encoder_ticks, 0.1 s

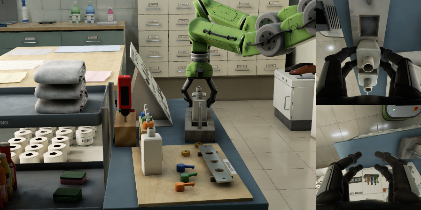R joints 34 -13 69 52 128 138 4, 432 -436 171, 0 0 -100, 0 100 0, 30, tips 18 -23 147, 18 23 147, -18 23 147, -18 -23 147. L joints -42 9 44 45 139 120 2, 443 -133 104, 0 0 -100, 100 2 0, 45, tips 18 30 146, 18 -31 146, -18 -31 146, -18 30 146. Torso joints 786. Base. Camera 433 1471 519, 9 -96 -26, -100 -9 -1
2436,1895,2838,2638,3501,3616,2089,30,18,-23,147,18,23,147,-18,23,147,-18,-23,147,1566,2147,2550,2555,3630,3416,2075,45,18,30,146,18,-31,146,-18,-31,146,-18,30,146,786,0,0,2048

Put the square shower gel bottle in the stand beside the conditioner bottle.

2436,1895,2839,2638,3500,3616,2088,30,18,-23,147,18,23,147,-18,23,147,-18,-23,147,1566,2146,2552,2556,3629,3418,2075,46,18,32,146,18,-32,146,-18,-32,146,-18,32,146,786,0,0,2048
